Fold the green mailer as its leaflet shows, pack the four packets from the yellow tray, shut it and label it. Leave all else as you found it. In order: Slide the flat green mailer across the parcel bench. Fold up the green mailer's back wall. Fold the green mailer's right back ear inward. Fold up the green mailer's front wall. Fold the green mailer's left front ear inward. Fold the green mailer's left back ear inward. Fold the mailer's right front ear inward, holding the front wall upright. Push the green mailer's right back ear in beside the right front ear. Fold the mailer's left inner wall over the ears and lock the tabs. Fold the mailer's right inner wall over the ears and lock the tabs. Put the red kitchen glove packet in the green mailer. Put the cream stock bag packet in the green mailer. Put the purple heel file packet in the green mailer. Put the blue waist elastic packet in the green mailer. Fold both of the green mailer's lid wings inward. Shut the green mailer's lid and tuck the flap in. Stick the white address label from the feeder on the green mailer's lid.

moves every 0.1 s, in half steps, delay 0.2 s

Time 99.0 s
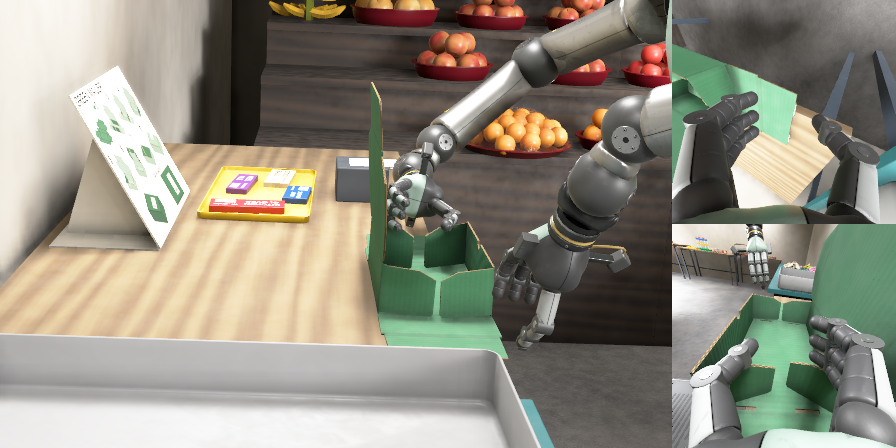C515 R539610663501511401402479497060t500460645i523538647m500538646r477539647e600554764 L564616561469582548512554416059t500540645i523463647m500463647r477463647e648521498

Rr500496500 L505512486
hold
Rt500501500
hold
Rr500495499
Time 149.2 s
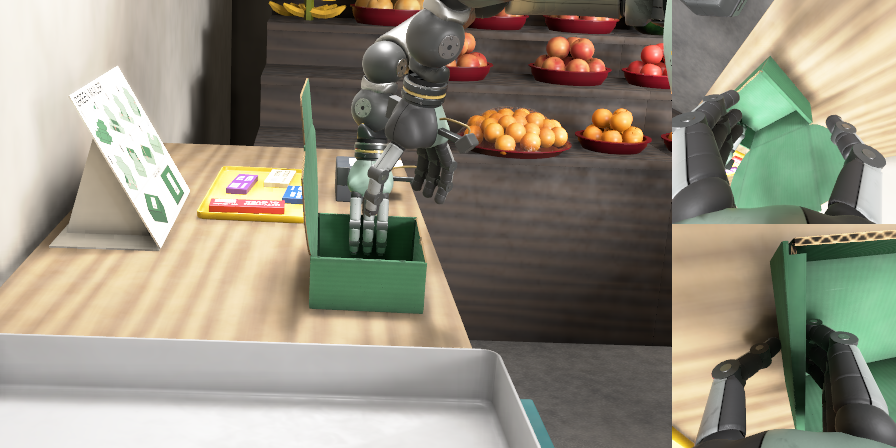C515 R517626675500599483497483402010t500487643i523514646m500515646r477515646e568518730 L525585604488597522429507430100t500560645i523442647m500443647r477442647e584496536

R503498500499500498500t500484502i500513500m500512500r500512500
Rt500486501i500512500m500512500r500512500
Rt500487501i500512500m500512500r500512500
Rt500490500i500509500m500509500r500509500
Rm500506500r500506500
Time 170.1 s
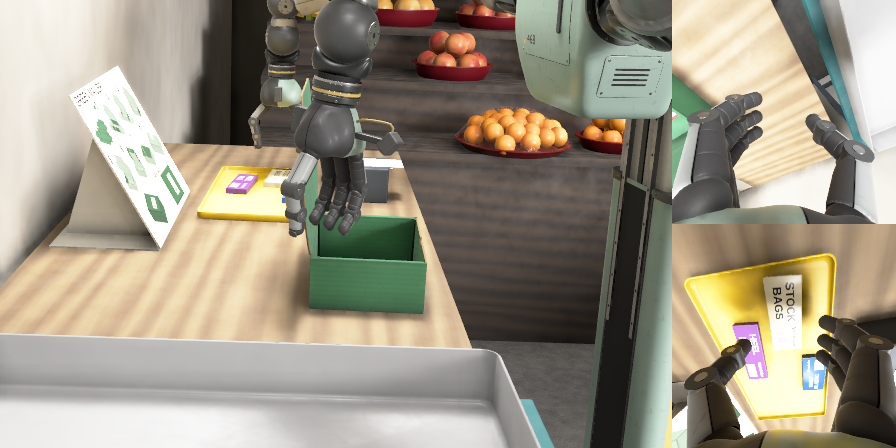C515 R472610812500600500600500492077t500452645i523547646m500547646r477546646e541512805 L496582557486599498443490419050t500535645i523467646m500467647r477467646e575494541

hold
hold
R502500499
R503498498
hold
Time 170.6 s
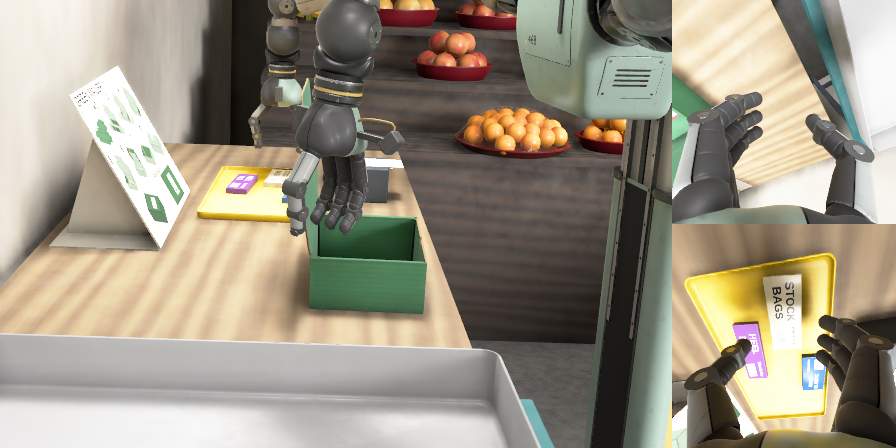C515 R472610812500600500600500492077t500452645i523547646m500547646r477546646e541512804 L495582557487599498443490419050t500535645i523467646m500467647r477467646e575494542

hold
hold
R507532499t500501500i500498500m500498500r500499500
R511564501r500498500
R511568501t500504500i500496500m500496500r500496500
R506550501t500501500i500499500m500499500r500499500
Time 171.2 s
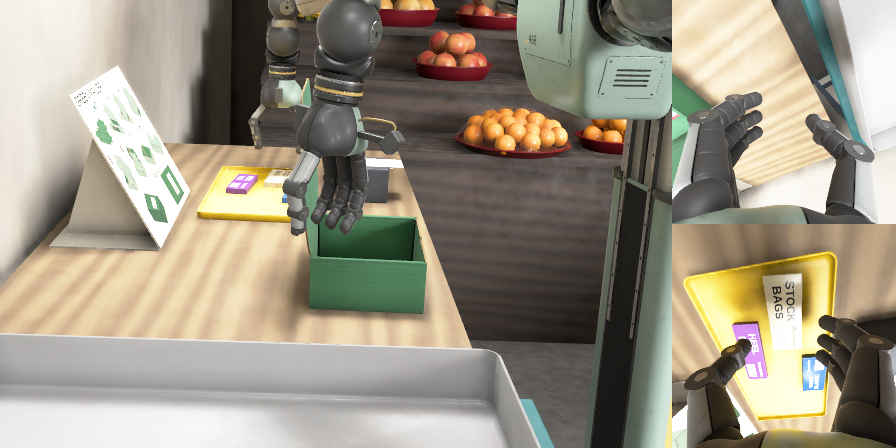C515 R473615812500600500600500492076t500452645i523546646m500546646r477546646e540514804 L496582556486599498443490419050t500535645i523467646m500467647r477467646e575494541

R504540499
R503534498
R503520498
hold
hold
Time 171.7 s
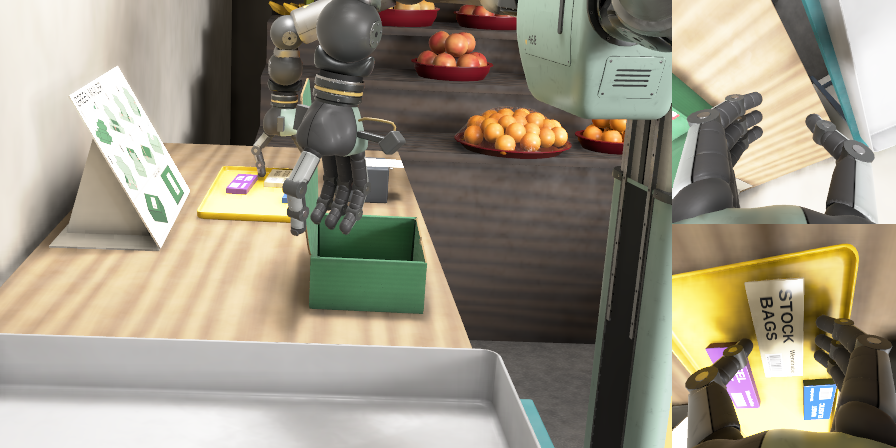C515 R473627812500600500600500492073t500454645i523544646m500544646r477544646e538518802 L496581557486599498443490419050t500535645i523467646m500467647r477467646e575494541

Rt500502500i500498500m500498500r500498500
Rt500505500i500495500m500495500r500495500
hold
Rt500505500i500495500m500495500r500495500
Rt500505500i500495500m500495500r500495500
Rt500505500i500495500m500495500r500495500
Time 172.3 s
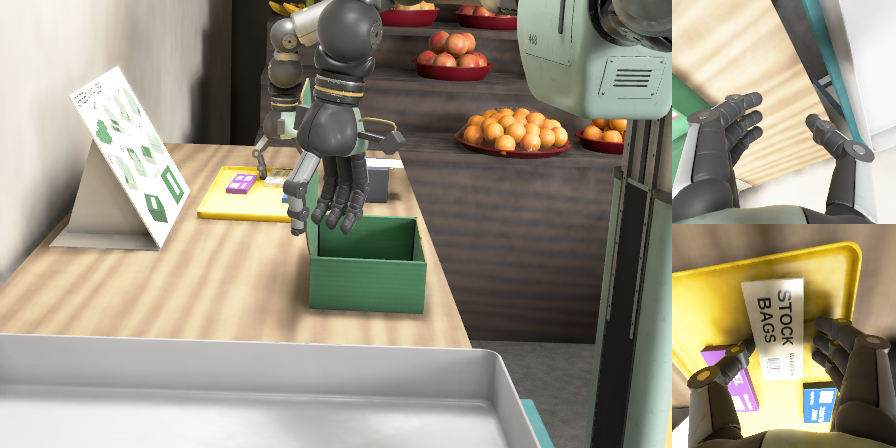C515 R474627812500600500600500492066t500458645i523541646m500541646r477541646e538518802 L496582556486599498443490419050t500535645i523467646m500467647r477467646e575494542

Rt500505500i500495500m500495500r500495500
Rt500505500i500495500m500495500r500495500
Rt500505500r500495500
Rt500505500i500495500m500495500r500495500
Rt500499500r500501500
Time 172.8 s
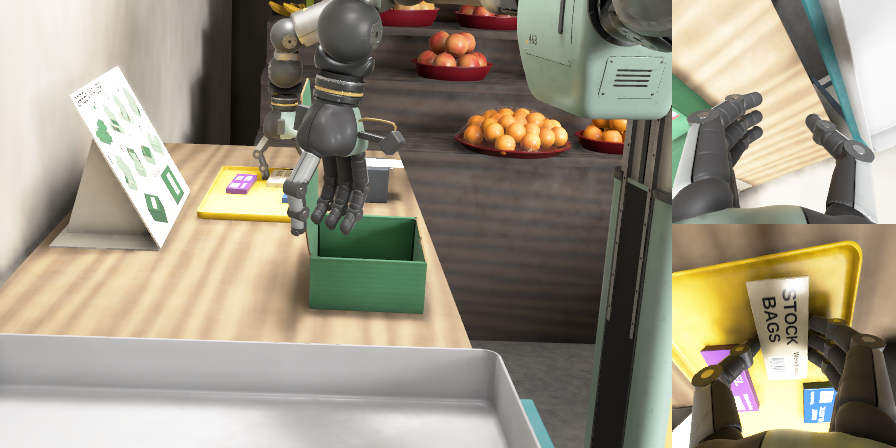C515 R474627812500600500600500492054t500463645i523535646m500535646r477535646e538518802 L496582556486599498443490419050t500535645i523467646m500467647r477467646e575494542

Rt500501500i500501501m500500501r500500501
Rt500504499i500500501m500500501r500499500
Rt500508499i500498500m500498500r500497500
Rt500510498i500496499m500496499r500495499
hold
Rt500509499i500495500m500495500r500494500
Rm500495500
hold
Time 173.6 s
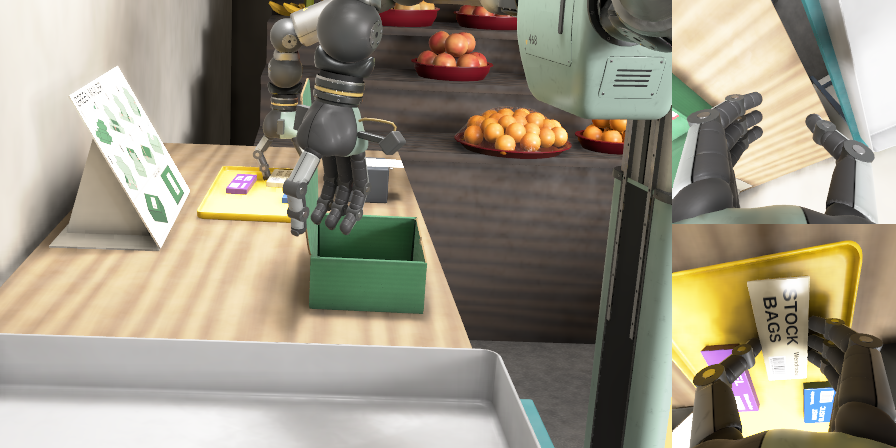C515 R474627812500600500600500492051t500465645i523534646m500534646r477534647e538518802 L496581556486599498443490419050t500535645i523467646m500467647r477467646e575494542

R501494502
R501454502
R502406499
R504382489
R509388475
R514420433
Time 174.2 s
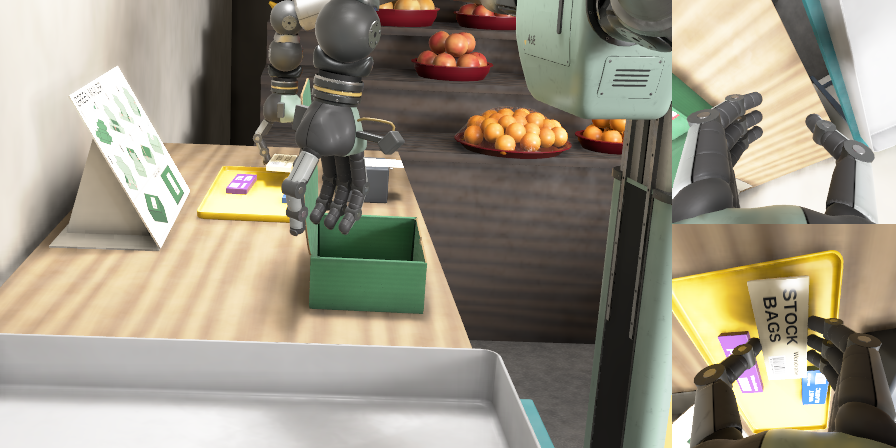C515 R474609811499600500600501492051t500465645i523534647m500534647r477534647e543513806 L496581557486599498443490419050t500535645i523467646m500467647r477467646e575494541

R520456393502498499500
R529482371
R533494367499498498500
R542498366
R549498368
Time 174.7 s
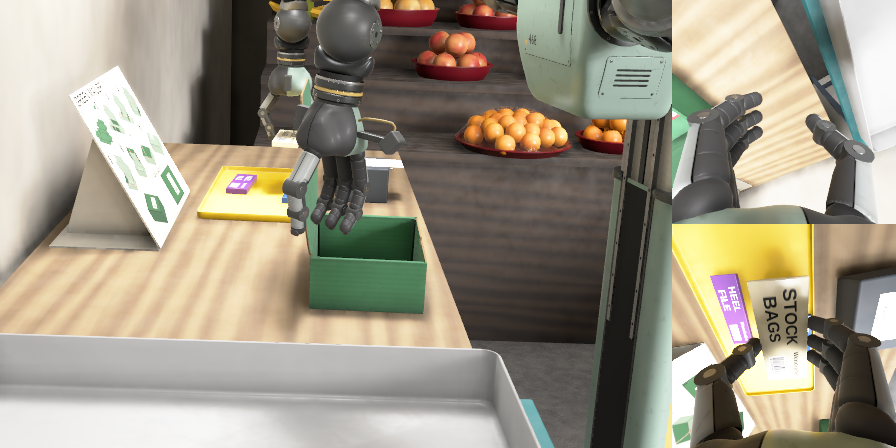C515 R479600785500600500600500493051t500465645i523534647m500534647r477534647e545511807 L495582556487599498443490418050t500535645i523467646m500467647r477467646e575494542

R553498373e472490481
R556500373500498500500e463484476
R560500375e455474464
R564500374497498500500e449474454
R565498378
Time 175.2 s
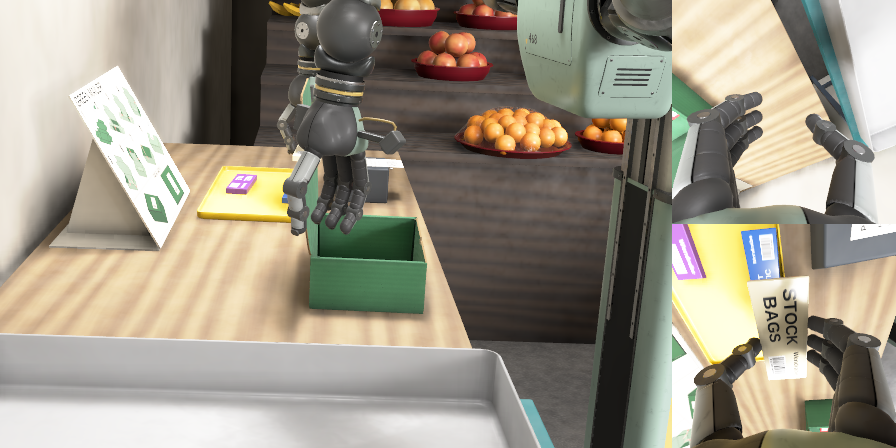C515 R494601746499600501600501494051t500465645i523534647m500534647r477534647e538507802 L496582556486599498443490419050t500535645i523467646m500467647r477467646e575493541

R566498380499498498500
R568498379
R565500378e426480408
R562500375e426464383
R558500376499498498500e433468372
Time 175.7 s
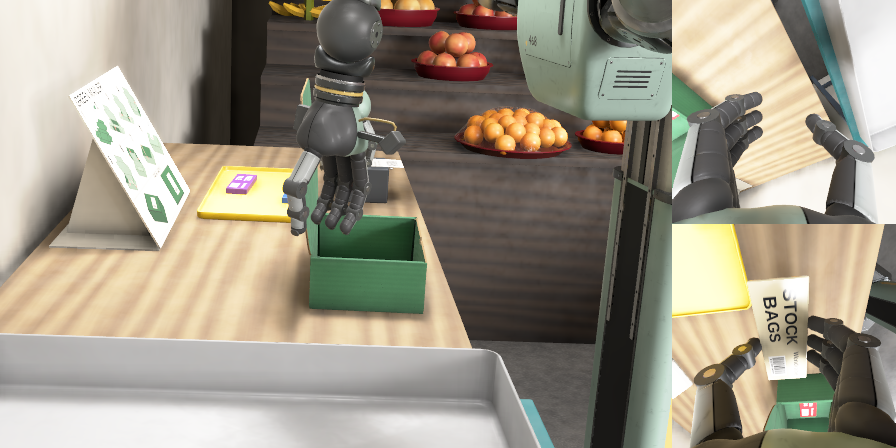C515 R511600713500600500600500495051t500465645i523534647m500534647r477534647e520503783 L496581556486599498443490419050t500535645i523467646m500467647r477467646e575494542

R553498373e441486363
R543498370e453496359
R531498367
R519498366498498501500
R506498368
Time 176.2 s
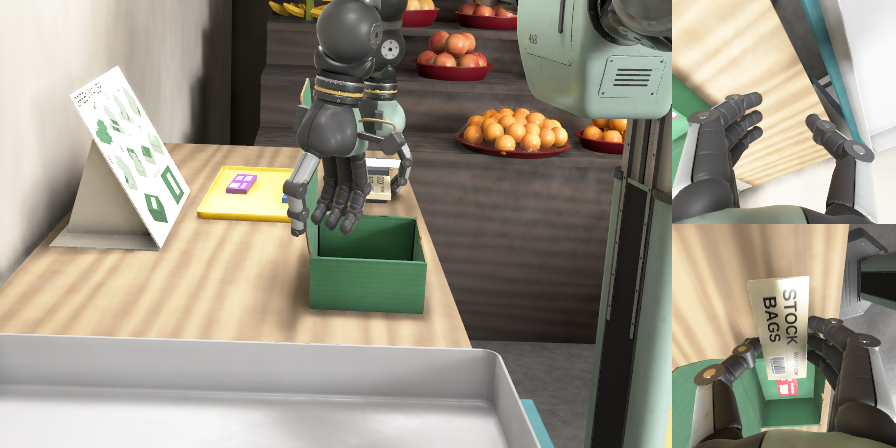C515 R521600681500600500600500496051t500465645i523534647m500534647r477534647e505498745 L496582556486599498443490419050t500535645i523467646m500467647r477467646e575494541

R494498365
R478498368e513504381
R469498379498498501500e520500393
R479498428
R494498477
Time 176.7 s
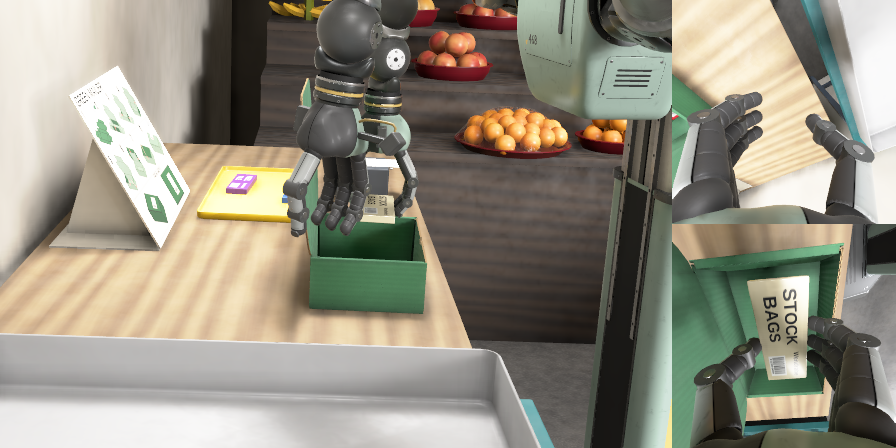C515 R517600643500600501600500498051t500465645i523534647m500534647r477534647e507500712 L496582556486599498443490418050t500535645i523467646m500467647r477467646e575494541

hold
hold
hold
hold
R501498502
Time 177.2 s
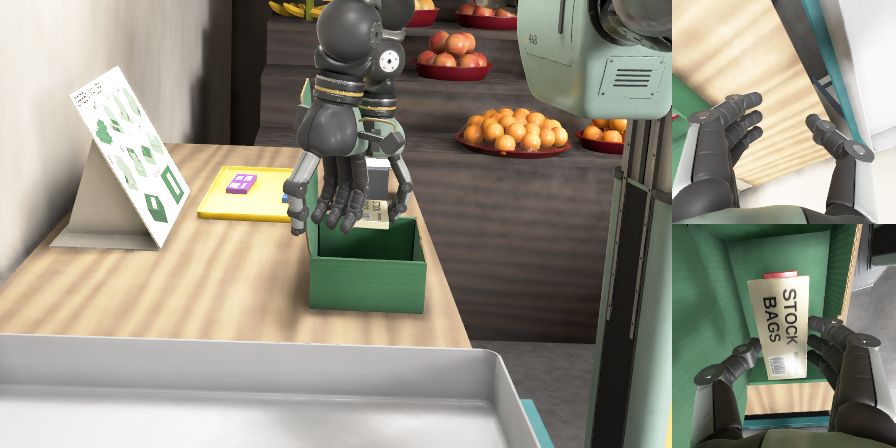C515 R516600642500600500600500498051t500465645i523534647m500534647r477534647e507500709 L496581556486599498443490419050t500535645i523467646m500467647r477467646e575493542

R501498504
hold
hold
R502498503
hold
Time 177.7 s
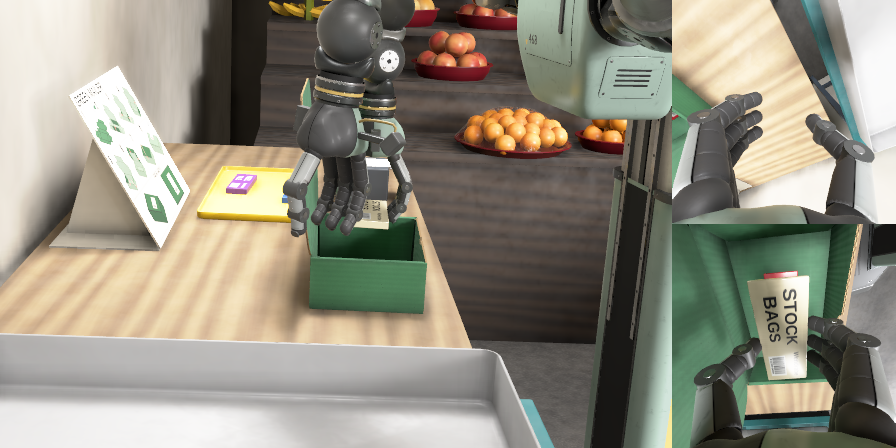C515 R516600642500600500600500498051t500465645i523534647m500534647r477534647e507500709 L496582556486599498443490419050t500535645i523467646m500467647r477467646e575494541

R501522502
R501562502
R501586502
R501588502
R501572502
R502554503
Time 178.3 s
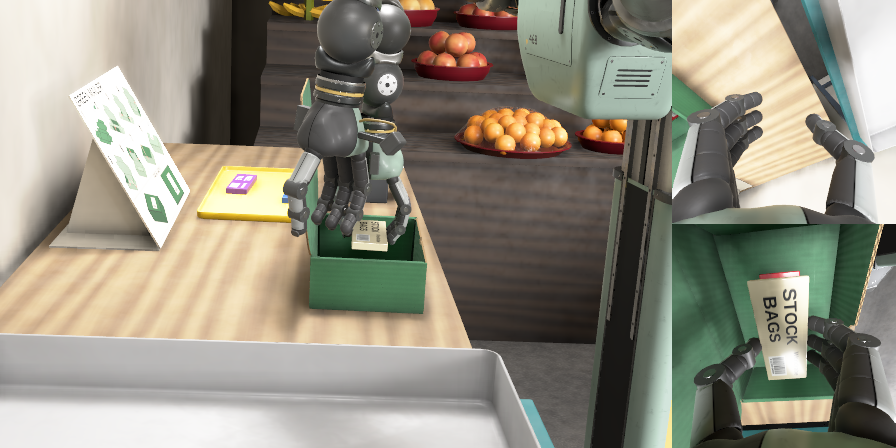C515 R516614642500600500600500498051t500465645i523534647m500534647r477534647e507510707 L496582556486599498443490418050t500535645i523467646m500467647r477467646e575494541

R502532503
hold
R501502502
hold
hold
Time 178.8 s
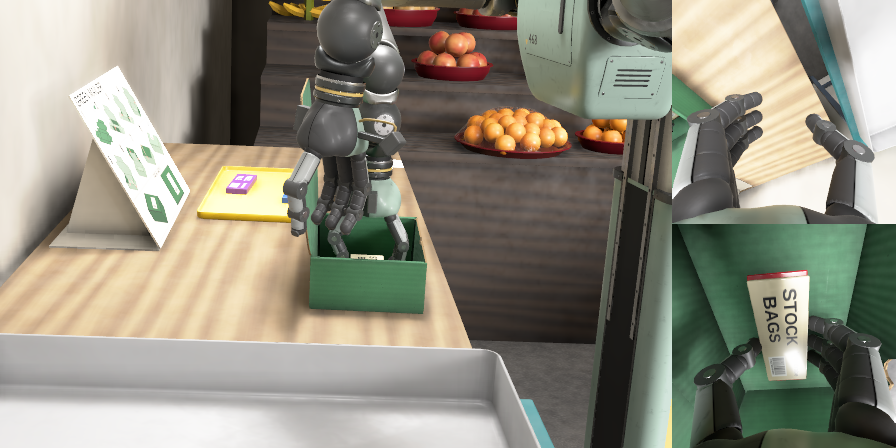C515 R516624642500600500600500498051t500465645i523534647m500534647r477534647e507516705 L496582556486599498443490418050t500535645i523467646m500467647r477467646e575493541

Rt500504500i500498500m500498500r500497500
Rt500499500i500499500m500499500r500499500
Ri500501500m500501500r500501500
Rr500501500
Rt500499500i500502500m500501500r500501500
Rm500502500r500502500
Rt500495500i500505500m500506500r500506500
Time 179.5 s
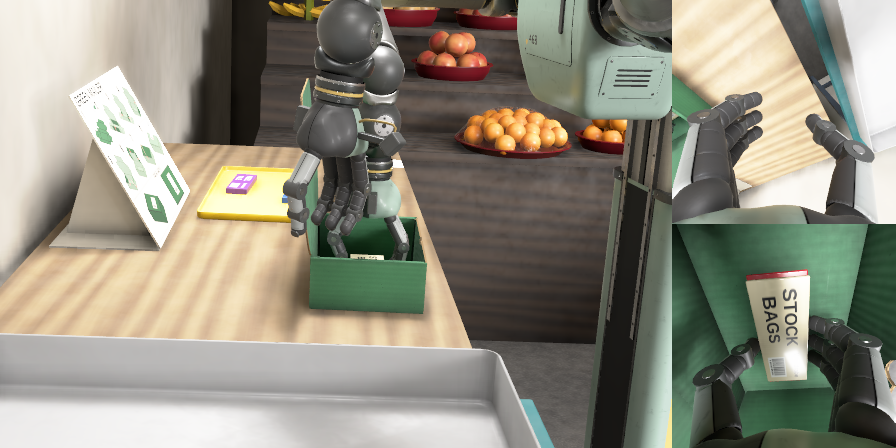C515 R516625642500600500600500498055t500463645i523536647m500535647r477535647e507516705 L496582556486599498443490419050t500535645i523467646m500467647r477467646e575494542

Rt500494500i500505500
Rt500496500m500503500r500503500
hold
R504472502
R504426502e499450508
R505394509e499430518
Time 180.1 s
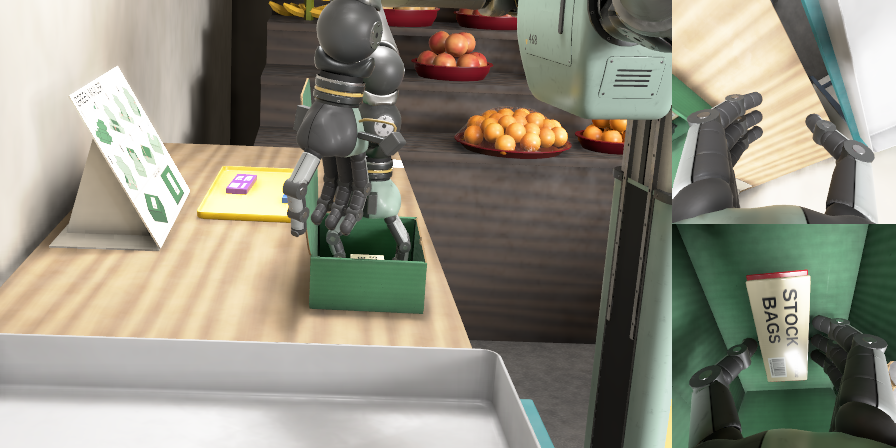C515 R517623642500600500600500498064t500459645i523540647m500540647r477540647e507515706 L496582556486599498443490419050t500535645i523467646m500467647r477467646e575494541

R509390521e499428531
R516416553
R524454596498502501500
R521486628
R513498640498502501500
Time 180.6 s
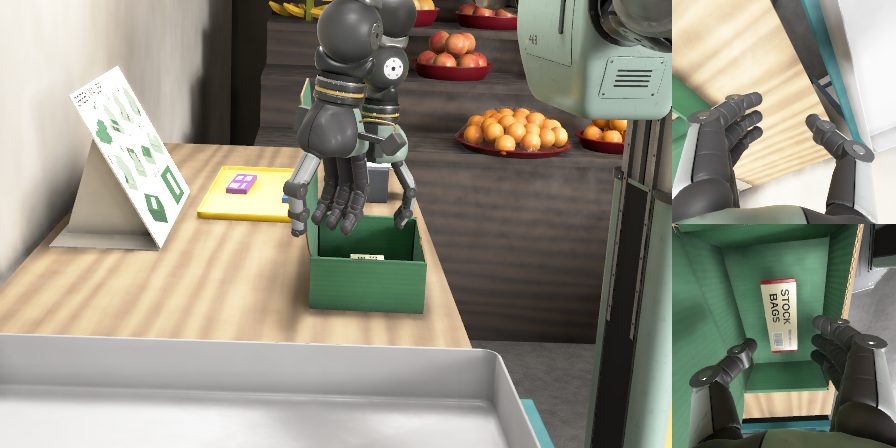C515 R520600653498600499600501497064t500458645i523540647m500540647r477540647e505499719 L496582556486599498443490418050t500535645i523467646m500467647r477467646e575494542

R498500641500502503500e502494633
R487500637500502503500e516494637
R475500631500502503500e528498646
R463500631500502503500e542508645
R450500631500502503500e556512644
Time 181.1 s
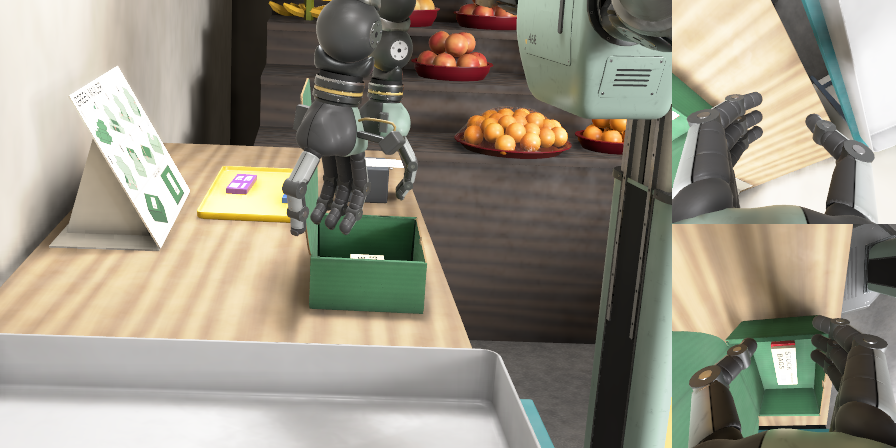C515 R519600686496600497600504496064t500458645i523540647m500540647r477540647e508498757 L496582556486599498443490419050t500535645i523467646m500467647r477467646e575494541

R442502627498502504500e569512634
R435500622
R431498617500502503500
R427500615500502503500
R422500614498502504500
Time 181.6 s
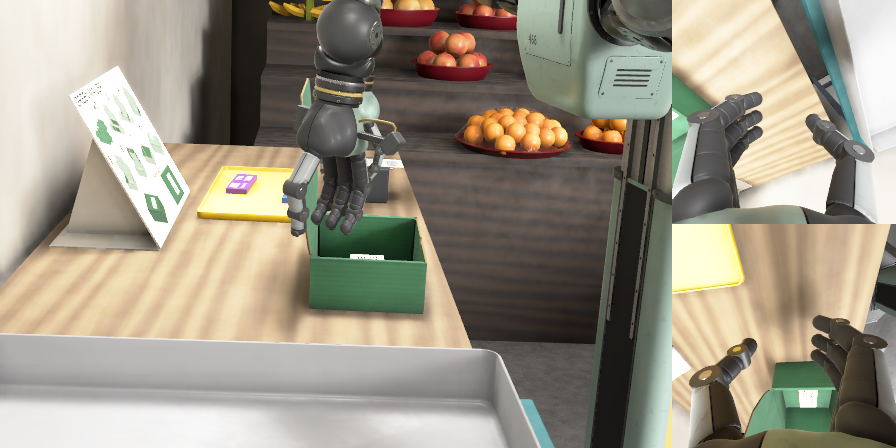C515 R504600720494600496600506494064t500458645i523540647m500540647r477540647e527502791 L496582556486599498443490419050t500535645i523467646m500467647r477467646e575494541

R421500610498502504500e549510543
R421500610498502504500
R418498610499502506500
R420498608
R420500608500502503500
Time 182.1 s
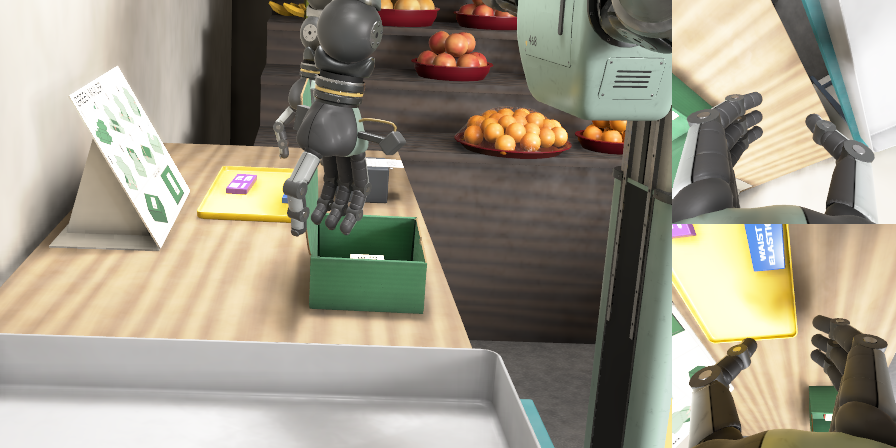C515 R483601750491599493599508492064t500458645i523540647m500540647r477540647e541507804 L496582556486599498443490419050t500535645i523467646m500467647r477467646e575494542

R421500610498502504500e489500493
R422498612499502506500e483496488
R423498613499502506500e471504479
R437514598503502498500e449512461
R455538568510502484500
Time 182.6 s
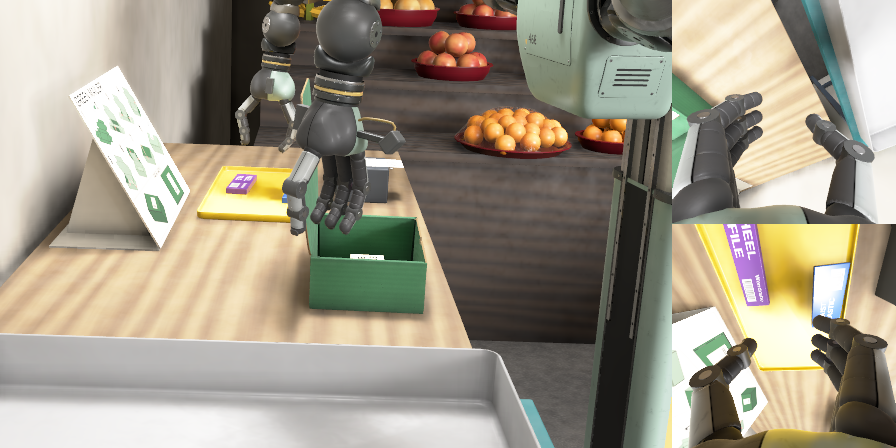C515 R462601781488599492599511490064t500458645i523540647m500540647r477540647e538507802 L496581557486599498443490419050t500535645i523467646m500467647r477467646e575494541

R468550540516502478500
R481532518512500486500
hold
hold
hold
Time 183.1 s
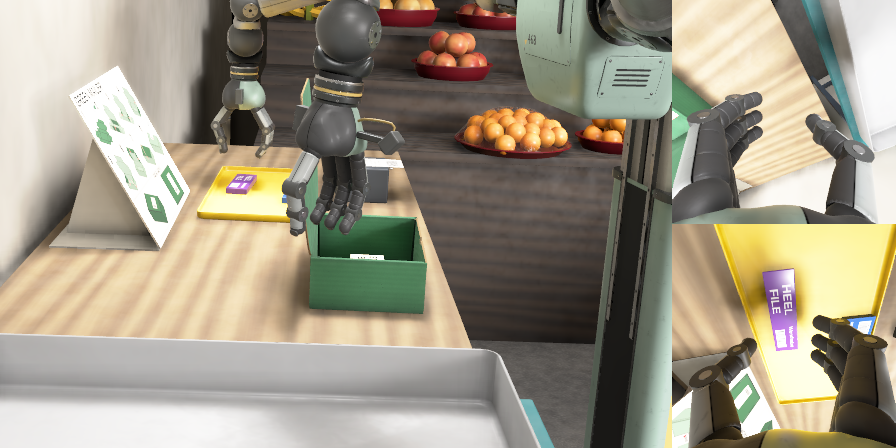C515 R452610795501600499600499490064t500458645i523540647m500540647r477540647e522511787 L495582556487599498443490419050t500535645i523467646m500467647r477467646e575494541

hold
hold
R499500496
R501498494
hold
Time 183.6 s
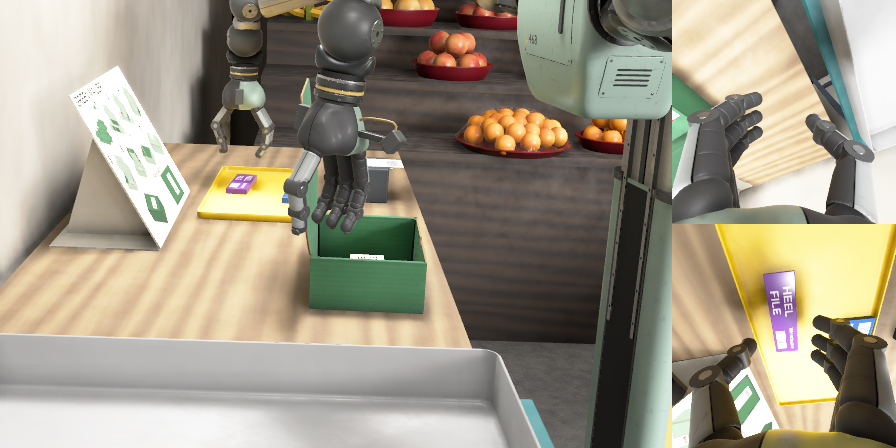C515 R452610795500600500599500490064t500458645i523540647m500540647r477540647e522511787 L496582556486599498443490419050t500535645i523467646m500467647r477467646e575494541

hold
hold
hold
R506532501500498500500t500501500i500499500m500499500r500499500
R507564502500496500500
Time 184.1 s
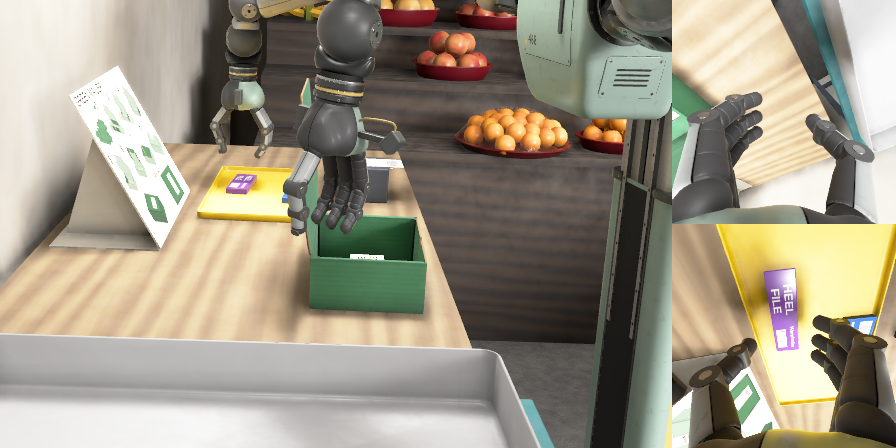C515 R452610795500600500599500490064t500458645i523540647m500540647r477540647e522511787 L496581556486599498443490419050t500535645i523467646m500467647r477467646e575494541

R505566503e489548483
R504552502500498500500
R504542502
R504534499
R503520498
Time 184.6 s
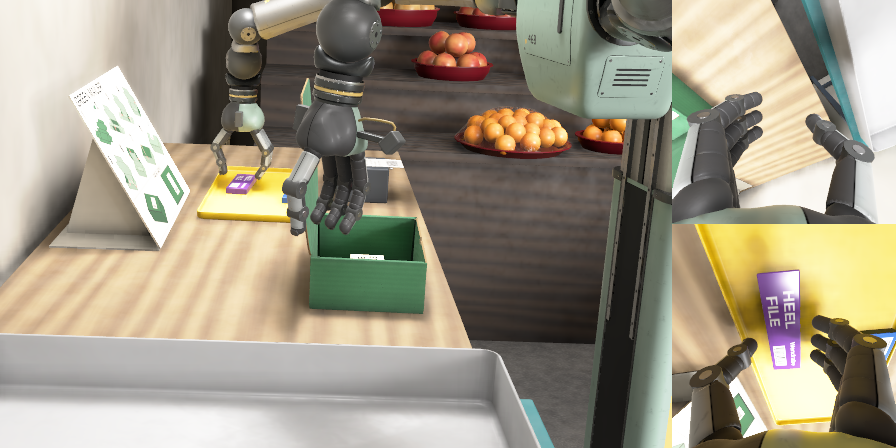C515 R452625795501600499600499492063t500459645i523540647m500539647r477540647e520521784 L495582557486599498443490419050t500535645i523467646m500467647r477467646e575494541

hold
hold
hold
Rt500503500i500496500m500496500r500496500
Rt500505500i500495500m500495500r500495500
Rt500505500m500495500
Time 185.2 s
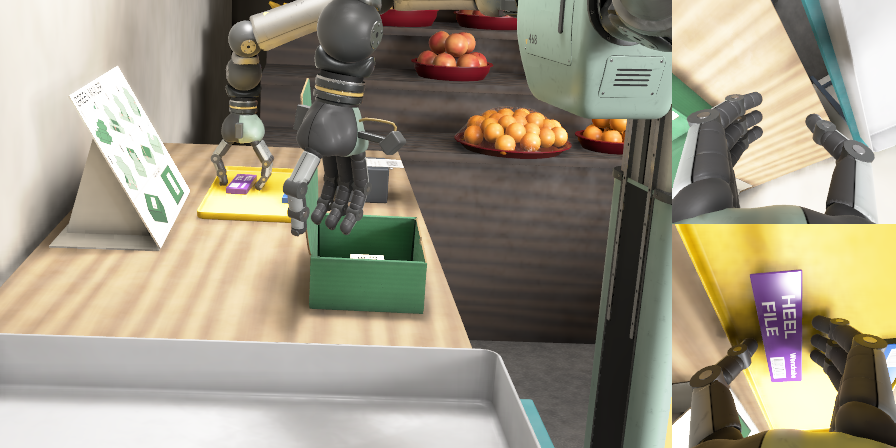C515 R452627795501600500600499492063t500459645i523540647m500539647r477539647e519522783 L496582556486599498443490419050t500535645i523467646m500467647r477467646e575494541

Rt500505500i500495500m500495500r500495500
Rt500505500i500495500m500495500r500495500
Rt500505500i500495500m500495500r500495500
Rt500505500i500495500m500495500r500495500
Rt500505500i500495500m500495500r500495500
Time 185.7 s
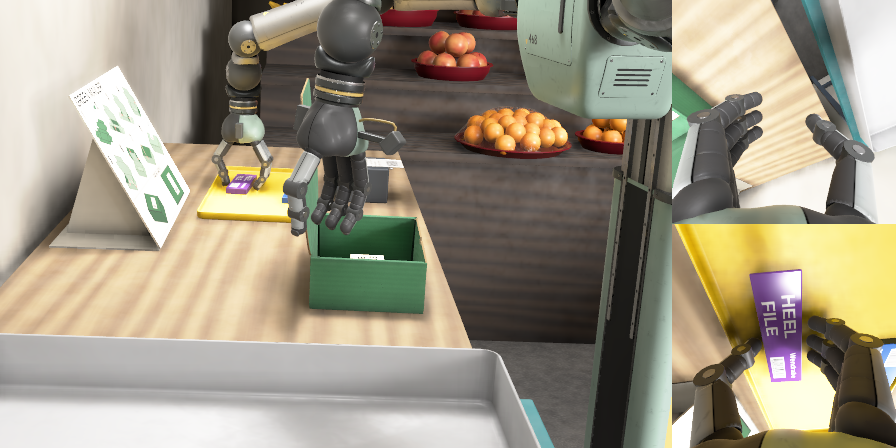C515 R452627795501600500600499492049t500466645i523534647m500532647r477534647e519522783 L496582556486599498443490419050t500535645i523467646m500467647r477467646e575494541

Rt500505500i500495500m500495500r500494500
Rt500506500i500495500m500495500r500494500
Rt500501500i500495500m500499500r500494500
Rt500502499i500499500r500499500
Rt500506498i500499499m500498499r500498499
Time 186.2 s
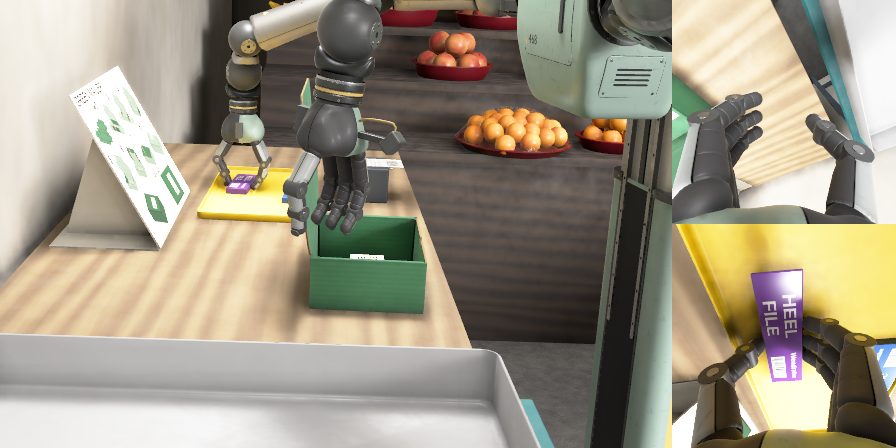C515 R452627795500600499600500492042t500469645i523528647m500529647r477528647e519522783 L496582556486599498443490419050t500535645i523467646m500467647r477467646e575494541

Rt500510498i500497499m500496499r500497499
Rt500511498m500495499r500495499
Rt500510498i500496499
Rt500509498
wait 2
R504454502
R506406501
R506382495
R518392484
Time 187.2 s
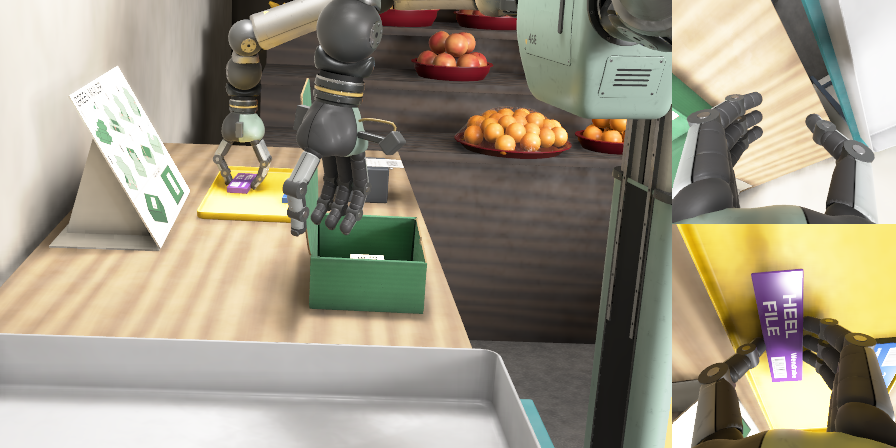C515 R452621795500600500600500492040t500470645i523528646m500528647r477528647e521517786 L495582556487599498443490419050t500535645i523467646m500467647r477467646e575494541

R541420455
R563454425
R578478408502498499500
R585490398e533494530
R587498394500498500500e523498520
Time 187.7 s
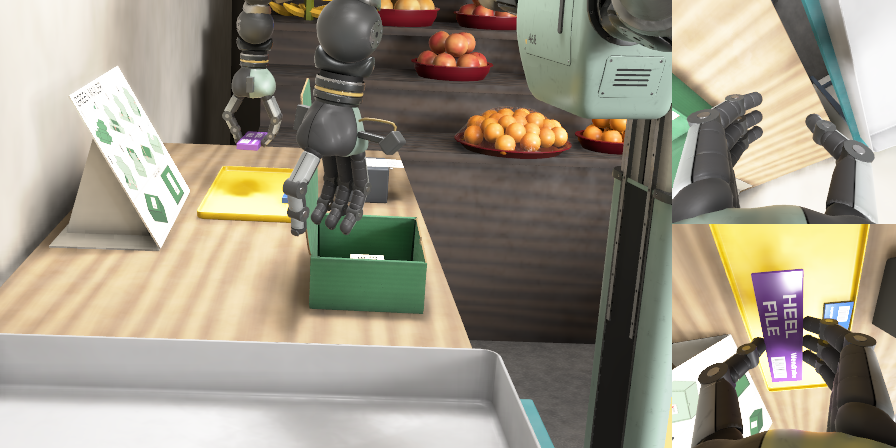C515 R462601783500600500600500492040t500470645i523528646m500528647r477528647e532508798 L496581556486599498443490418050t500535645i523467646m500467647r477467646e575494541

R584500394e514498512
R584502394
R585500391499498498500e487486487
R583498392e476482478
R579498393e465486469
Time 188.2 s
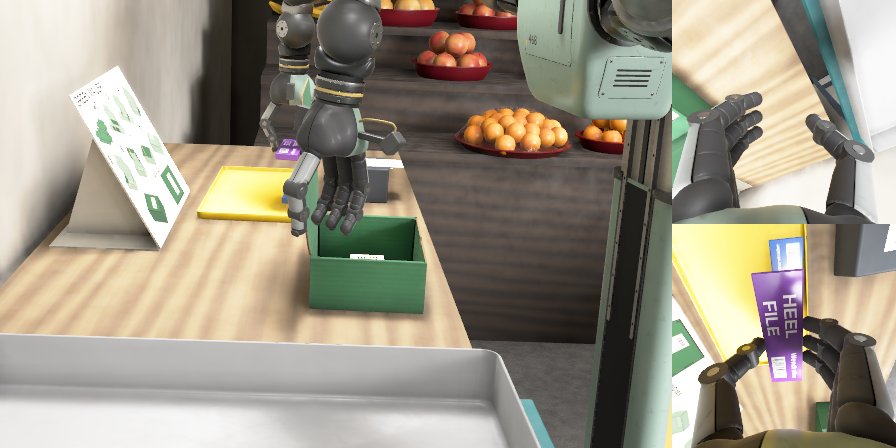C515 R486600752499600501600501494040t500470645i523528646m500528647r477528647e536507800 L496581556486599498443490419050t500535645i523467646m500467647r477467646e575494541

R579502387e454488457
R575500388499498498500e444488442
R571498383e436488428
R567500381499498498500e430488407
R560500379e429484390
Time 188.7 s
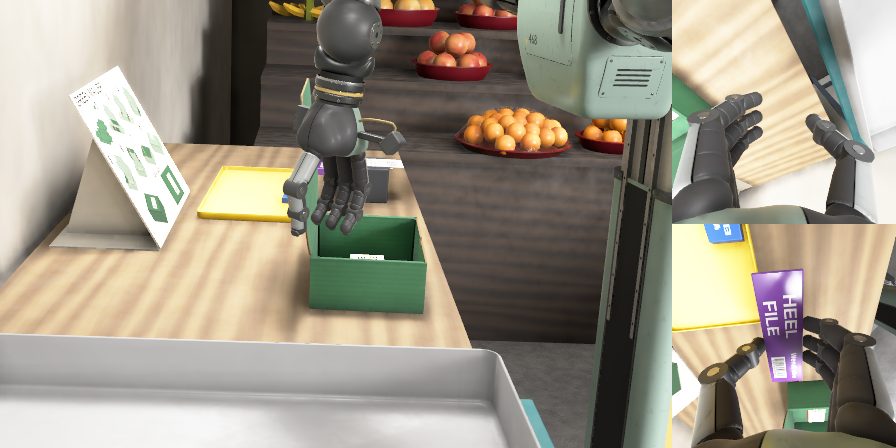C515 R504600725499600501600501495040t500470645i523528646m500528647r477528647e523503787 L496581556486599498443490419050t500535645i523467646m500467647r477467646e575493542

R556498377e436470372
R546498377e447474364
R540498375499498498500e459486360
R530498370
R517500370
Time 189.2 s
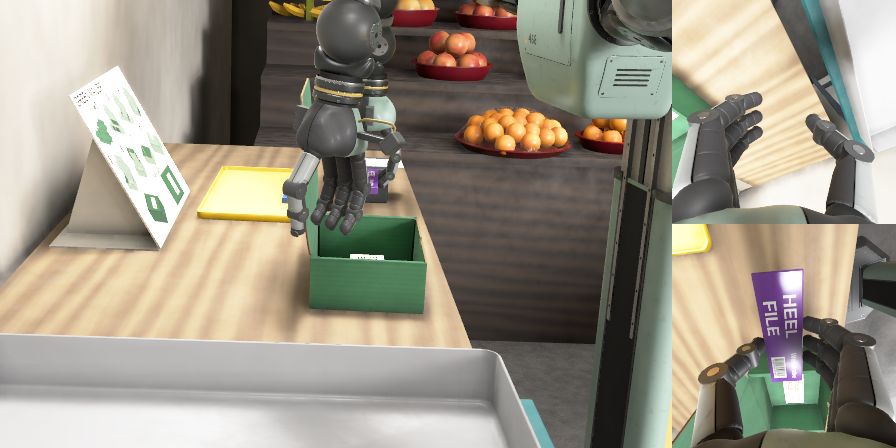C515 R518600692500600501600500496040t500470645i523528646m500528647r477528647e507497753 L496582556486599498443490419050t500535645i523467646m500467647r477467646e575494541

R505498369498498501500
R495498370
R483498371e513504381
R478498380
R482498422
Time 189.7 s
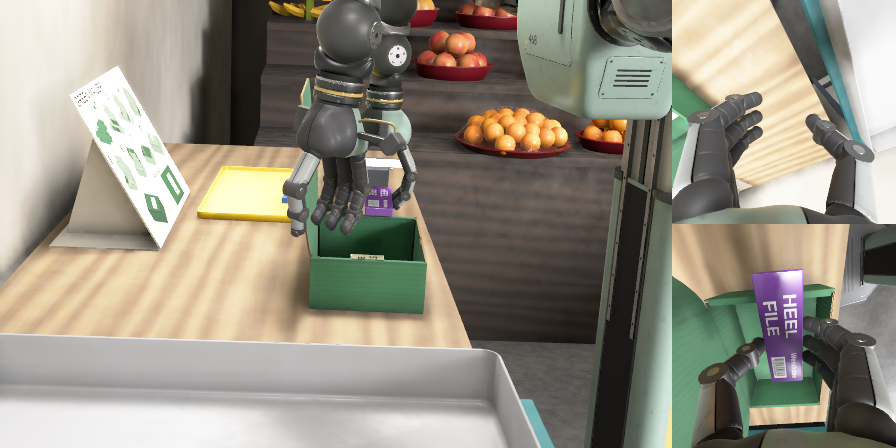C515 R519600652500600501600500498040t500470645i523528646m500528647r477528647e506499718 L496582556486599498443490419050t500535645i523467646m500467647r477467646e575494541

R495498474
R500498503
hold
hold
hold
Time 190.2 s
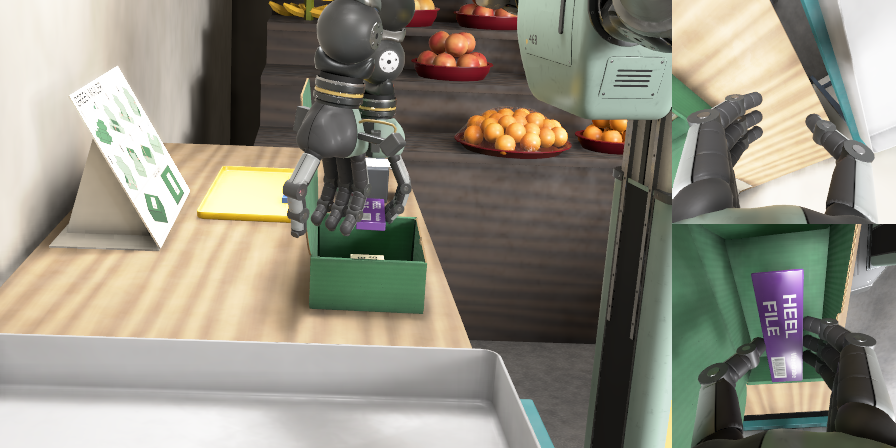C515 R516600642500600500600500498040t500470645i523528646m500528647r477528647e507499709 L496582556486599498443490419050t500535645i523467646m500467647r477467646e575493542

R502498503
R502498506
hold
hold
hold
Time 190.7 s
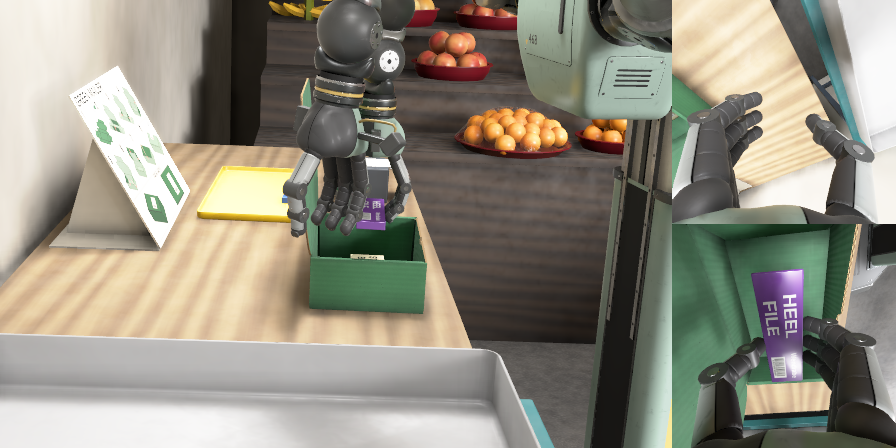C515 R516600642500600500600500498040t500470645i523528646m500528647r477528647e507499709 L496582556486599498443490418050t500535645i523467646m500467647r477467646e575493541

hold
R501538502
R501574502500498500500
R502582503
R501570502
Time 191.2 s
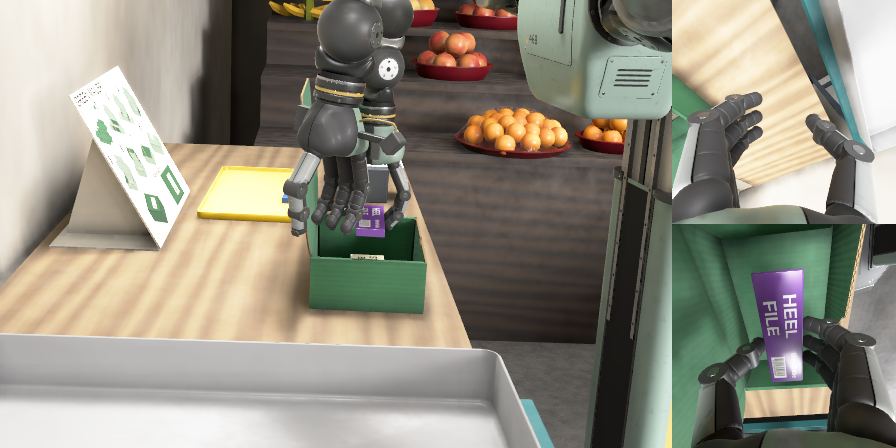C515 R516611642500600500600500498040t500470645i523528646m500528647r477528647e507505708 L496582556486599498443490418050t500535645i523467646m500467647r477467646e575494541

R500554503
R502538503
R502520503
hold
hold
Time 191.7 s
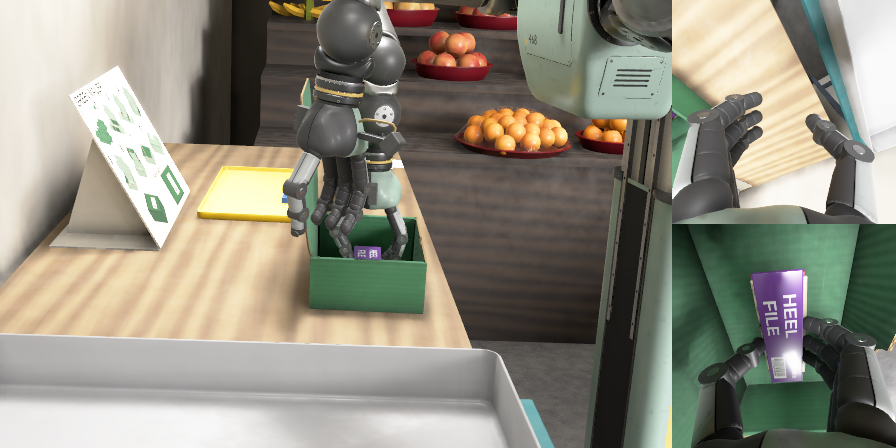C515 R516621642500600500600500498040t500470645i523528646m500528646r477528646e507513706 L496581556486599498443490419050t500535645i523467646m500467647r477467646e575493541

hold
Rt500504499i500498500m500497500r500498500
Rt500499500i500499500m500499500r500499500
Ri500501500m500501500r500501500
hold
Rt500499500i500502500m500502500r500502501
Rr500502501
Rt500495500i500505500m500505500r500507501
Rt500491500i500508500m500508500r500512501
Rt500489500i500511500m500511500r500518501
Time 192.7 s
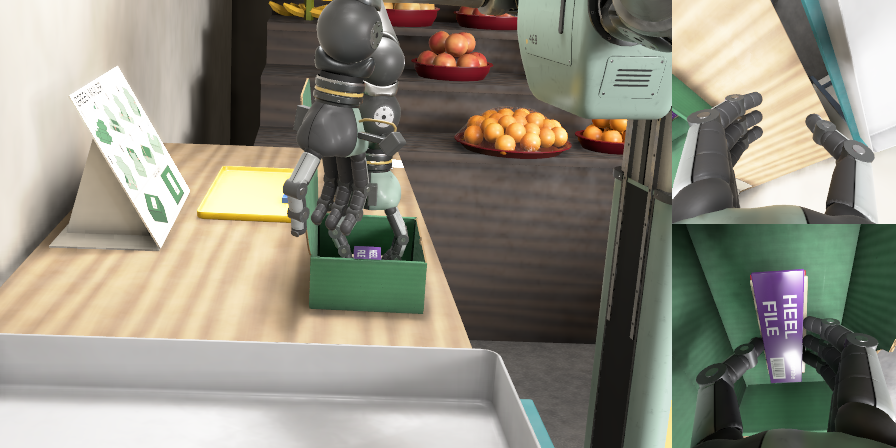C515 R516621642500600500600500498047t500467645i523531646m500531647r477528645e507513706 L496582556486599498443490419050t500535645i523467646m500467647r477467646e575493542

Rt500489500i500512500m500512500r500523501
Rt500489500i500512500m500512500r500517500
Rt500488500i500512500m500512500
Rt500488500i500512500m500511500r500506500
Rt500488500i500512500m500511500r500507500
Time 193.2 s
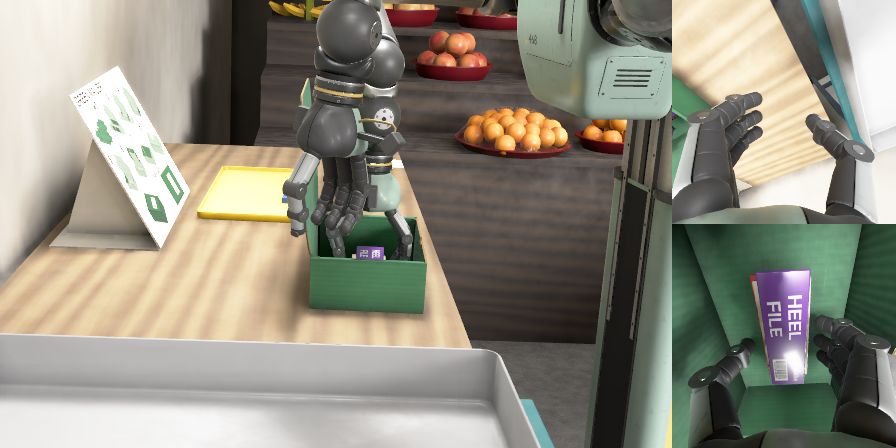C515 R516622642500600500600500498075t500453645i523546646m500546647r477551646e507514706 L496582556486599498443490419050t500535645i523467646m500467647r477467646e575493541

Rt500487499i500512500m500511499r500509500
Rt500488500i500511500m500511500r500511500
Rt500488500i500511500m500512500r500511500
Rt500487500i500511500m500511500r500508501
Rt500492500i500506500m500507500r500507500
